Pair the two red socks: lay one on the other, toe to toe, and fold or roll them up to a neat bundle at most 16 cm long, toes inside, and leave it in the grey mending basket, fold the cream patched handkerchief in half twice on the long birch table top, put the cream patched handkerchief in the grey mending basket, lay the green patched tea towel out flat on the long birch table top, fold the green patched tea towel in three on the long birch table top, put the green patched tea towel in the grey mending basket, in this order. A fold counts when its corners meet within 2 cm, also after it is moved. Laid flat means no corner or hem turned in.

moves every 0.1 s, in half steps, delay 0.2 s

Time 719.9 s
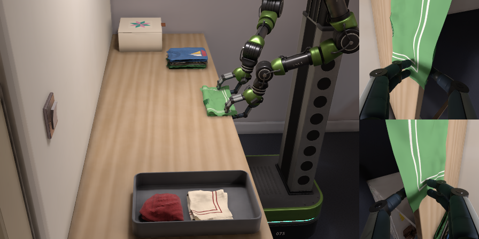C531 R559726705424564494436423495030t500476646i512523647m488522647e624645780 L563726648424564495564577505030t500524646i512477647m488476647e669635639

R504494500i500494500m500494500 L505494501t500494500i500506500m500505500
R505494501i500494500m500494500 L507494500t500494500i500506500m500505500
R505494501i500494500m500494500 L507494500t500499500i500506500m500505500
R505494501i500494500m500494500 L507494500i500506500m500505500
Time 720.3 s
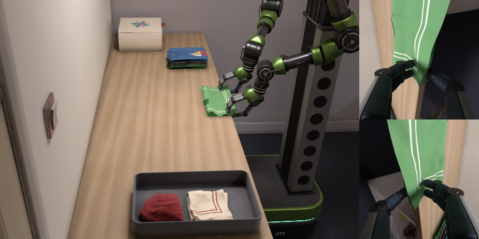C531 R560725705424564494436423496024t500475646i512516647m488516647e623645781 L564725648424564495564577505017t500517646i512484647m488482647e670634639

R505496501i500494500m500494500 L505494501i500506500m500505500
R505496501i500494500m500494500 L504494500i500506500m500506500
R505494501i500494499m500494499 L504494500i500506500m500506500
R504492500i500494499m500494499 L504494500i500506500m500506500
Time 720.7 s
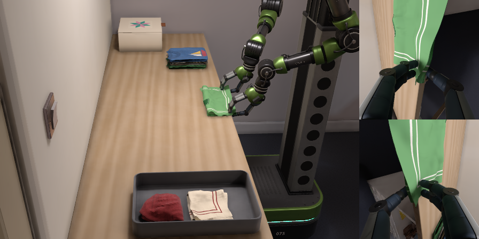C531 R561724705423564494436423496018t500475646i512509647m488509647e623644782 L565724648424564495564577505010t500517646i512491647m488487647e671634638

R502484499i500494500m500494500 L501486502499500498500i500507499m500506499
R496474500501500497500i500495500m500495500 L496474500m500506499
R488464500501500495500t500507498i500497498m500497498 L490462499500500496500m500506499
R486458499500500493500t500518494i500490494m500490494 L486458499500500493500m500505500
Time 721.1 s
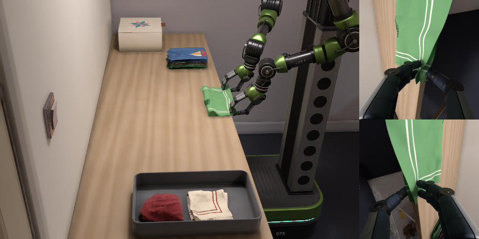C531 R561722705424564494436423495011t500475646i512503647m488503647e623644783 L565722648424565495564576505004t500517646i512497647m488494647e672633638

R487468498t500526490i500485491m500484491 L488468500t500494498i500503499m500502499
R493482500t500522490i500485492m500485492 Lt500484493i500511494m500509495
Rm500485492 Lt500475488i500518490m500515491
Rt500519491 Lt500474487i500520489m500518490
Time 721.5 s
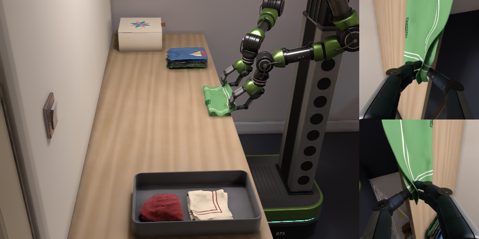C531 R559716705426567494433426495000t500484643i512498644m488498644e625644782 L563716648426567495567574505001t500516646i512499647m488497647e672633639

Lt500477488
Li500519489
Ri500485492
hold
R497490499 L497490499
R493474500t500520491 L493474500
R486446499501500497500 L483446498499500498500
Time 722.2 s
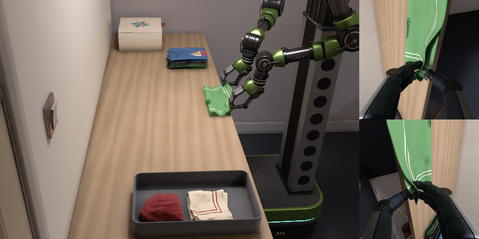C531 R559716705426567494433426495000t500485643i512498644m488498644e625644782 L563716648426567495567574505000t500512644i512500646m488499645e672633639

R474414499500502496500m500485492 L473414497500502496500
R466388497501502495500 L464388498
R460374498501502495500 L461374497500500496500
R459372496 L459370496500500496500
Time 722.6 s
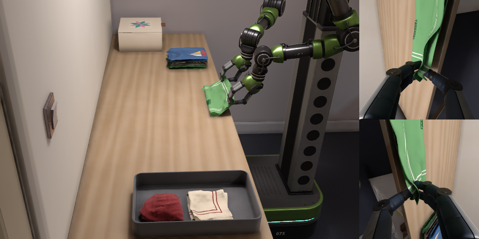C531 R557708705427568494432426495000t500485643i512498644m488498644e626644782 L561708648427568495568574505000t500512644i512500646m488499645e672633640

R459372496501500497500 L458372495
R463386496501500497500 L463388496501500497500
R471412498 L471412498
R481444499 L481444499499500498500
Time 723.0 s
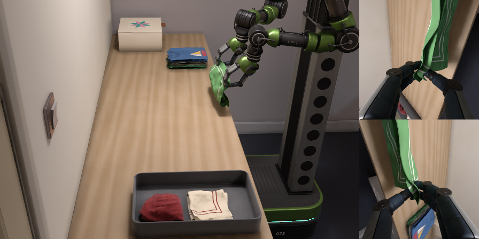C531 R550687704429570495430429495000t500485643i512498644m488497645e627645776 L554687647429570495570572505000t500512644i512500646m488499645e668636643

R491472501 L491472501
hold
hold
L500498500
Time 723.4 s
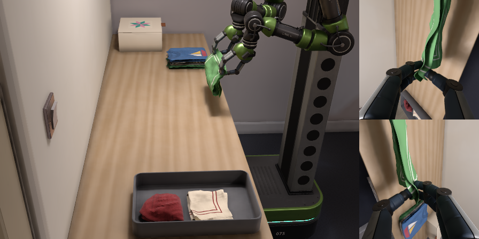C531 R546675704430571495429429495000t500485643i512498644m488497645e624647771 L550675647429571496570571504000t500512644i512500646m488499645e662639644

hold
hold
hold
hold
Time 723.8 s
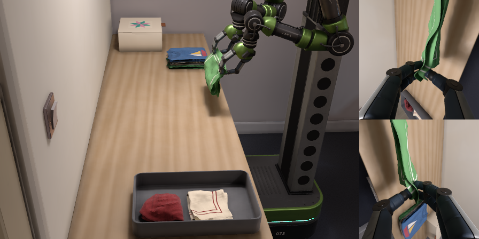C531 R546675704429571495430429495000t500485643i512498644m488497645e624647771 L550675647429571495570571504000t500512644i512500646m488499645e661639644

hold
B501503501
B502511505
B504523509
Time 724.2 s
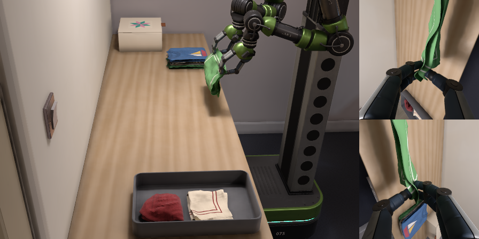C531 R546675704429571495430429495000t500485643i512498644m488497645e624647771 L550675647429571495570571504000t500512644i512500646m488499645e661639644

B506534513
B508543517
B509551521
B510557524
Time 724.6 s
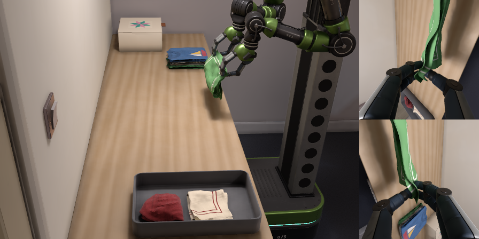C531 R546675695429571493430429494000t500484643i512498644m488497645e622647762 L551674638429570493570571506000t500512644i512500646m488499645e662639636

B511562525
B512565526
B512566527
B511565527
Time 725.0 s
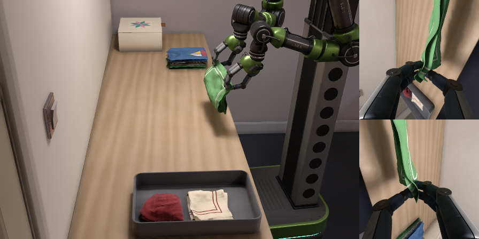C531 R544675664430571489430429489000t500485643i512498644m488497645e616647738 L553675607430571489570571511000t500512644i512500646m488499645e664639614

B510563526
B510559524
B510552521
B508544518
